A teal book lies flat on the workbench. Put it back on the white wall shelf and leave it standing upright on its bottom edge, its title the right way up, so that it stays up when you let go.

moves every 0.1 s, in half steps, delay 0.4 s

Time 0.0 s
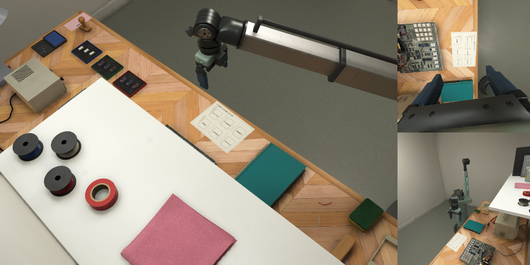C554 R483751478499600508561494579094e507703470

hold
R502508491500506500500
R507520478500514500500
R511534461499524502500
R517544450499532502500
R519550444499536502500
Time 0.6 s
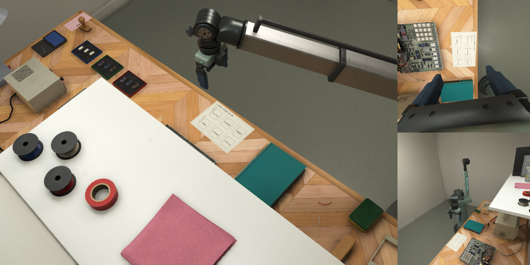C554 R483751478499600508561494579094e507703470

R518554439499538502500
R521558436497540500500
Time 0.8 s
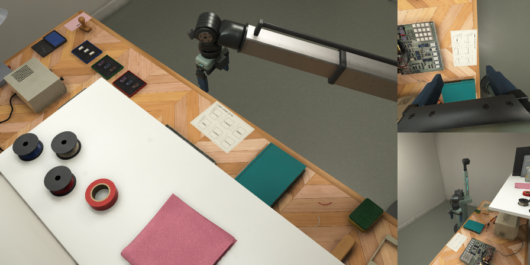C554 R484754475499600508566494575094e507704468

R521558436497542500500
R519554437499540502500
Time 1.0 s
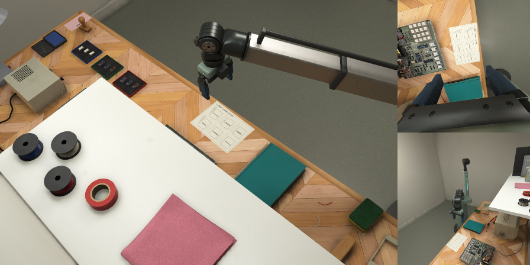C554 R486759470500600508574495567094e509708464

R521556436499540502500
R521558436498540503500
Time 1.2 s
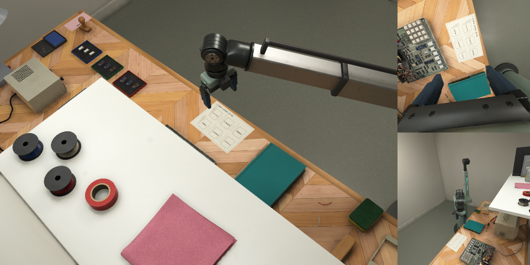C554 R488765464500600507583496556094e511713458

R519556437496540502500
R519556437497540500500
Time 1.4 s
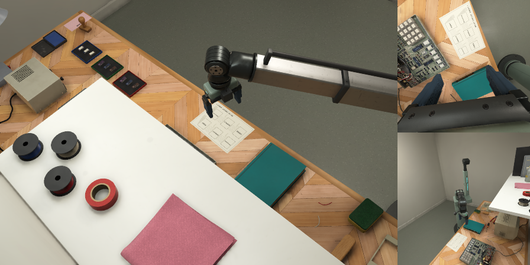C554 R490770457501600506590497543094e513719453

R518554439499540502500
R519554437499540502500
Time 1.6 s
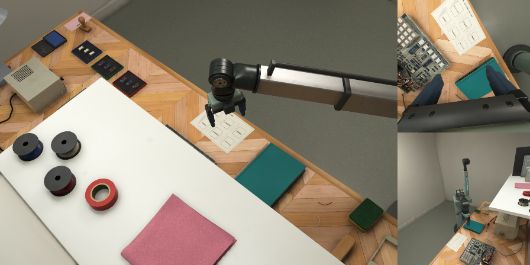C554 R492776451501600506595497530094e515724447

R519554437497540500500
R519558437497540500500
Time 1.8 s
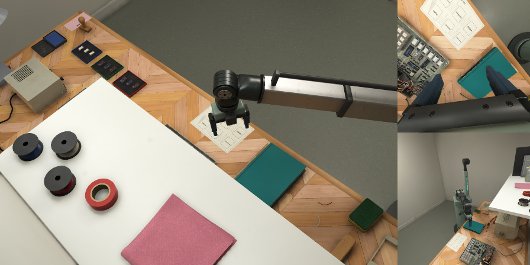C554 R494782444501600504599498516094e517729442

R521556436499540502500
R519556437499540502500
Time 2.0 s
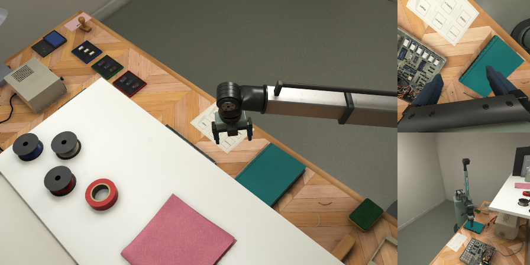C554 R496788438501600504600499502094e519735436

R518554436498540503500
R519554437496540502500
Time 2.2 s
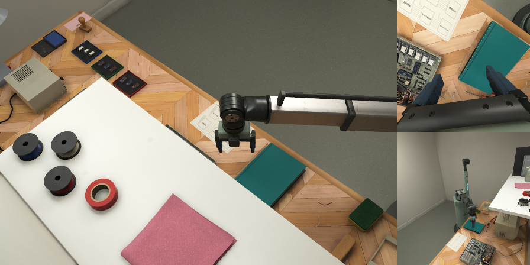C554 R498794431501600503599499487094e521740431

R521556436497540500500
R519552442499538502500
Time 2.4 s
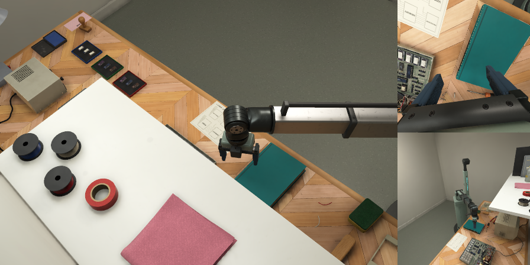C554 R500799425501600503596500473094e523745426

R516550442499536502500
R513542452499530502500
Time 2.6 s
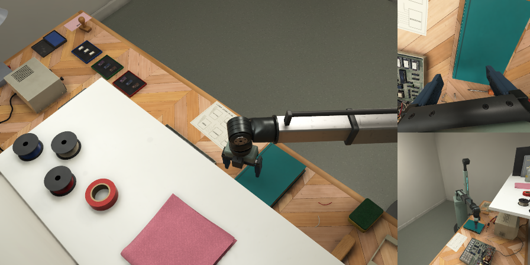C554 R502805418500600502592500460094e525750420

R509532464497524500500
R508522476497516500500
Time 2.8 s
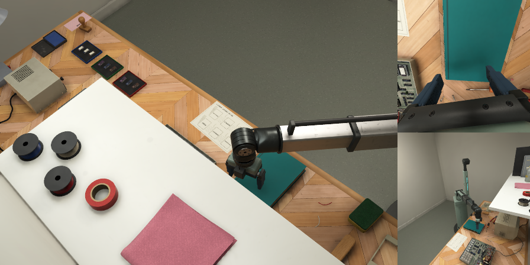C554 R504811412501600501585500447094e528755415

hold
hold
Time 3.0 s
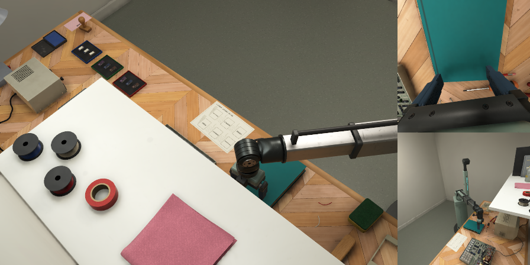C554 R505816406500600501578500437094e530760410

hold
R500500500
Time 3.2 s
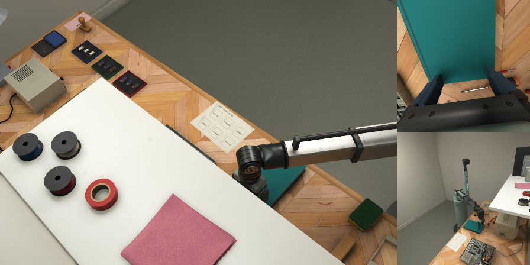C554 R506819403500600500573500431094e531763407

R499508502
R498522503501500498500
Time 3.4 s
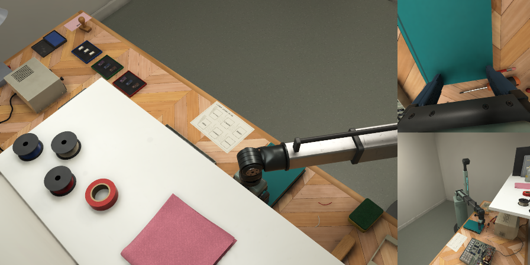C554 R507819402500600500572500430094e531764406

R498528503
R499530502
R499526502
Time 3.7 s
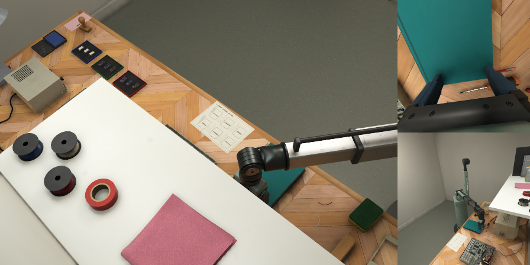C554 R507819402500600500572500430094e531764406

R499524502
R498522503
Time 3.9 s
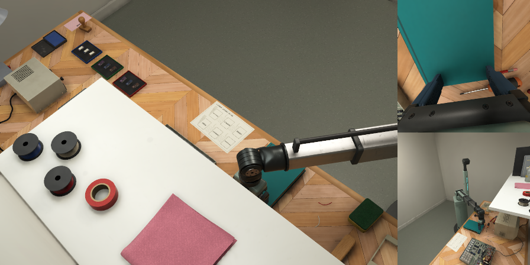C554 R507820402500600500572500430094e531765406

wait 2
R495522514500512500500
R491520526500524500500
R492520541500538500500
R494520545500544500500
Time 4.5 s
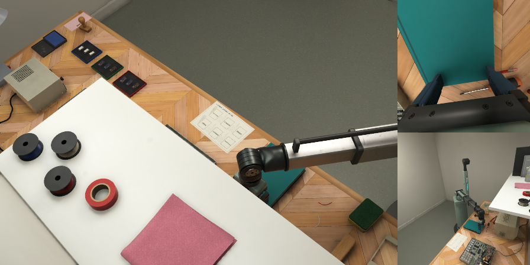C554 R507820402500600500572500430094e531765406

R495520554500550500500
R496520559500552500500
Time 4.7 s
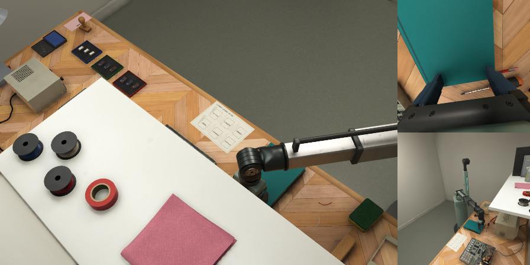C554 R506820404500600500568500427094e531765406

R499520564500554500500
R504520568500554500500
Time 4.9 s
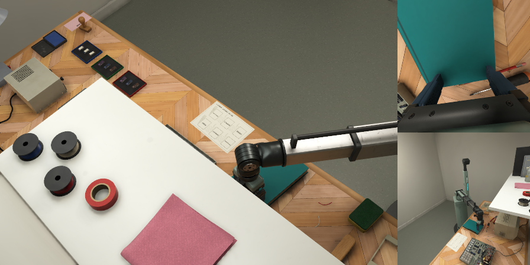C554 R505820408500600500558500418094e530765410

R510520570500556500500
R513520570501556498500
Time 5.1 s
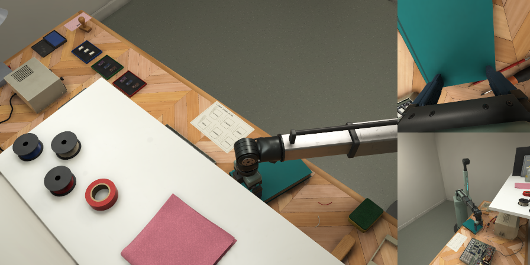C554 R505820413500600500543500410094e529765414

R517520570501556498500
R521520573500556500500
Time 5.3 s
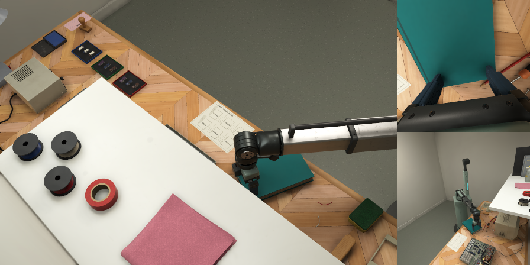C554 R505820419500600500527500404094e529765419

R526520572500554500500
R531520573500556500500
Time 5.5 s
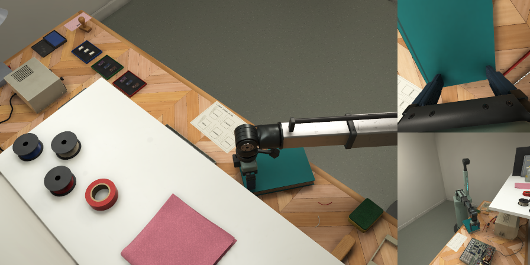C554 R506820425500600500508500400094e530765425

R535520571501556498500
R539520569500556500500
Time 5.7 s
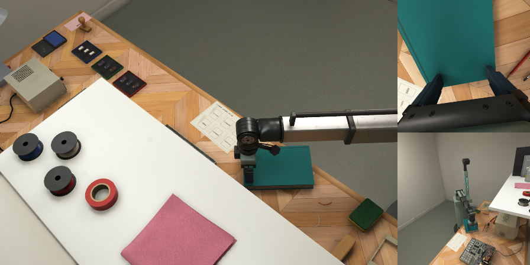C554 R507820432500600500489500401094e531765431

R544520568500556500500
R547520565500554500500
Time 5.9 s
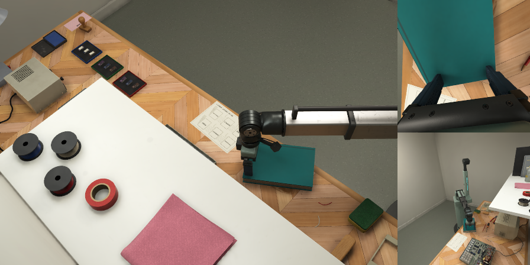C554 R509820439500600500472500404094e534765437

R551520563500554500500
R555520561500556500500
